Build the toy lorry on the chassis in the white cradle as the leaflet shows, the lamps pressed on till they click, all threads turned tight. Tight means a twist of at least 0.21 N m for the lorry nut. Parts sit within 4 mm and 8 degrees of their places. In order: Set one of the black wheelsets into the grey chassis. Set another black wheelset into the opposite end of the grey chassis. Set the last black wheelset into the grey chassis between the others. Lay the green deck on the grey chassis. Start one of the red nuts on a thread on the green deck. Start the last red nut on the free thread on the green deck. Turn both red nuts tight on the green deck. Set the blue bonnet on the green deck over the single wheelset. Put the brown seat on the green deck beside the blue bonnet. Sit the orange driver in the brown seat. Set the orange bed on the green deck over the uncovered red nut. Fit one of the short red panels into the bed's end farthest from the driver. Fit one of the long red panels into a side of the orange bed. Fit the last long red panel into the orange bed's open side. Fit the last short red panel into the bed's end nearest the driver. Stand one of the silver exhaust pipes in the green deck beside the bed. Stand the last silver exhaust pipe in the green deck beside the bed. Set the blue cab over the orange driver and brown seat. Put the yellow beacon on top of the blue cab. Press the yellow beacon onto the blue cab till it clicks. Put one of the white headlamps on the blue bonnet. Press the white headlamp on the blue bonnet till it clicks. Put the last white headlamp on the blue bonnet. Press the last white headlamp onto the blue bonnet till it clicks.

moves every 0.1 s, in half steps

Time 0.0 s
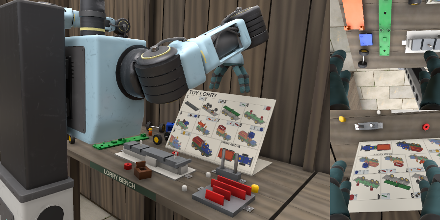C510 R563519495500600500429500570112t519434631i519566631m481566631r481434631e552476420 L453517551500600500571500430112t519566631i519434631m481434631r481566631e388462510

R501500496 L501498496t500499500i500501500m500501500r500499500
L486510496500488500500t500497501i500505502m500505502r500495502
L465526494500470500500t500493502i500511503m500511503r500489503
L432550493500444500500t500498501i500504501m500504501r500496501
L404572492500420500500t500495501i500508502m500508502r500492502e432528467
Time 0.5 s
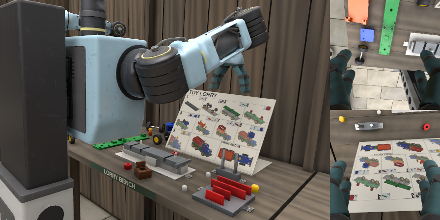C510 R563519495500600500429500570112t519434631i519566631m481566631r481434631e552476420 L447523550500600500583500445105t519562632i519441633m481441633r481559633e384464509

L384590489500402500500t500503499i500495498m500495498r500505498e428520451
L373600488500392500500e437504438
L371604486500390502500e454490434
R501498496 L375606486500392502500e471482440
L387610488500402502500
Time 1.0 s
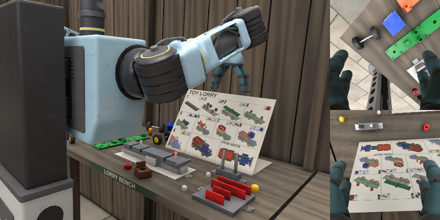C510 R563519495500600500429500570112t519434631i519566631m481566631r481434631e552476420 L422543549501600500599499515111t519564632i519437631m481437631r481563631e371465497

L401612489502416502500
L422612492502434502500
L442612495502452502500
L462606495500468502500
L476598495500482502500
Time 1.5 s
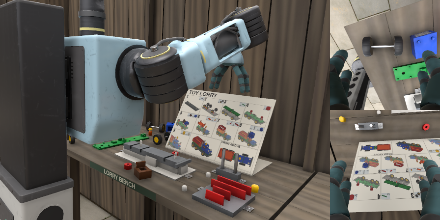C510 R563519495500600500429500570112t519434631i519566631m481566631r481434631e552476420 L409566548501600499585500552112t519564632i519436631m481436631r481564631e371466497

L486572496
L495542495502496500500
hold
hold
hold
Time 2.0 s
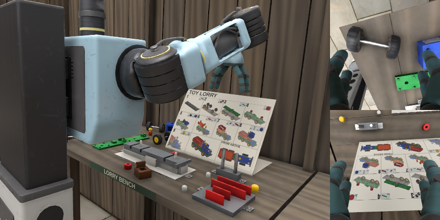C510 R563519495500600500429500570112t519434631i519566631m481566631r481434631e552476420 L408574547500600500584500555112t519564632i519436631m481436631r481564631e372469501

L498498498
L496498499500502500500
L484498502500512502500
L469498502500522502500
L459496503502530502500
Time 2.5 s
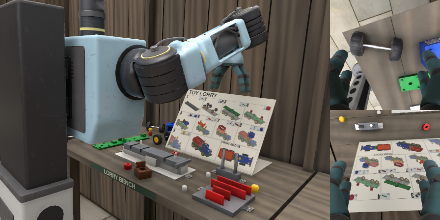C510 R563519495500600500429500570112t519434631i519566631m481566631r481434631e552476420 L405574548500600500588500548112t519564632i519436631m481436631r481564631e371469501

L459498503502532500500
L471498502
L484498500500512500500
L494498499
hold
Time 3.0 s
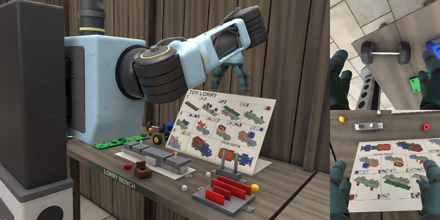C510 R563519495500600500429500570112t519434631i519566631m481566631r481434631e552476420 L400574549500600500593500537112t519564632i519436631m481436631r481564631e370469499

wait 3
L501498496
L501496496
hold
L501496496
hold
hold
L501502496
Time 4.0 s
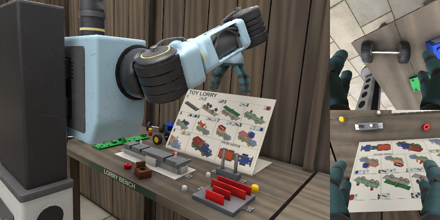C510 R563519495500600500429500570112t519434631i519566631m481566631r481434631e552476420 L400573548500600500593500537112t519564632i519436631m481436631r481564631e370468498

L500518498
L500538498500502500500
L500552498
L500556498
L501550496
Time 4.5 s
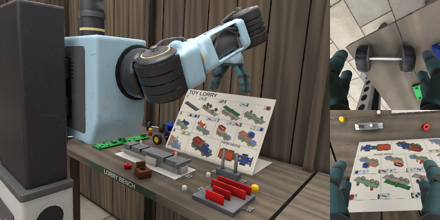C510 R563519495500600500429500570112t519434631i519566631m481566631r481434631e552476420 L400582549500600500593500536112t519564632i519436631m481436631r481564631e370472503

L501540496
L499524496
hold
hold
L500500498
hold
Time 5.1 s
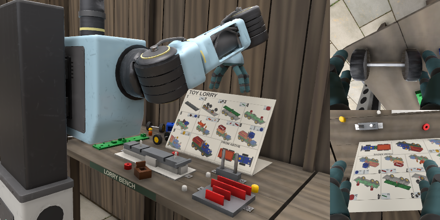C510 R563519495500600500429500570112t519434631i519566631m481566631r481434631e552476420 L400586548500600500593500536112t519564632i519436631m481436631r481564631e370475505

hold
Lt500489500i500511500m500511500r500489500
hold
Lt500491499
Lt500495501i500512502m500512502r500488502
Lt500483502i500529501m500529501r500471501
Lt500474501i500542498m500542498r500458498
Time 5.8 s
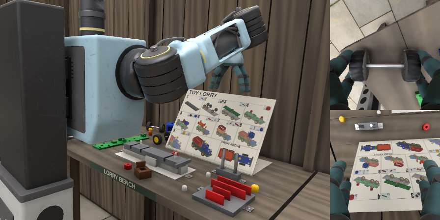C510 R563519495500600500429500570112t519434631i519566631m481566631r481434631e552476420 L400586548500600500593500537091t519554632i519447632m481447632r481554632e371475505

L500496498t500475501i500539498m500538498r500460498
Lt500477501i500537498r500462498
L502482496t500478501i500536499m500536499r500463499
L505460495500498500500t500479501i500535499m500535499r500465499
L526444485500496500500t500480501i500534499m500534499
L558440469500490500500i500533499m500533499r500466499
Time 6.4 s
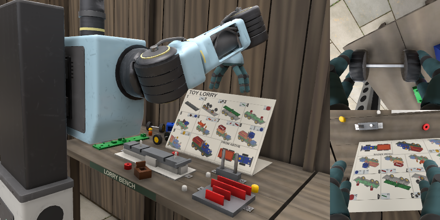C510 R563519495500600500429500570112t519434631i519566631m481566631r481434631e552476420 L402582548500600500593500537090t519553632i519447632m481447632r481553632e371472503

L593446451500484500500
L621454435500478500500
L641462425500476500500
L649464420500474500500t500481501i500532500m500532500r500467500
L653466419498474498500
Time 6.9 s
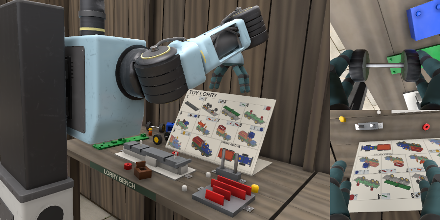C510 R563519495500600500429500570112t519434631i519566631m481566631r481434631e552476420 L425572536499600501587501550090t519553632i519447632m481447632r481553632e375469505

L653464419498474498500
L653464421500474498500e552562583
L651464422501472496500e591526578
L651464424501472496500
R501500496 L651466420499472496500
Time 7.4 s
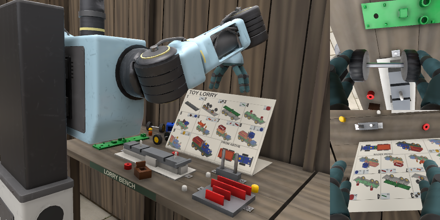C510 R563519495500600500429500570112t519434631i519566631m481566631r481434631e552476420 L455565522498600502576501565090t519553632i519447632m481447632r481553632e389474520

L637484425497478496500
L607510435497484496500e626488522
L568538456497490496500e590516523
L535556476e560530524
L513554490
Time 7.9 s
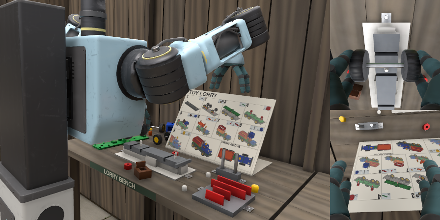C510 R563519495500600500429500570112t519434631i519566631m481566631r481434631e552476420 L476568511498600501568501573090t519553632i519447632m481447632r481554632e414470525

hold
hold
L500504498
hold
hold
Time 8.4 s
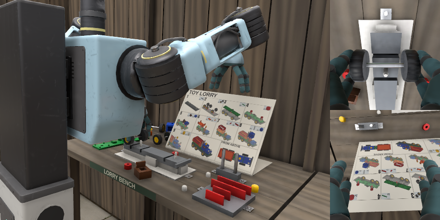C510 R563519495500600500429500570112t519434631i519566631m481566631r481434631e552476420 L476572511500600500568500574090t519553632i519447632m481447632r481553632e416472526

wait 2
L498500498
L498504500
L500510502500500498500
L500512500
L500514500
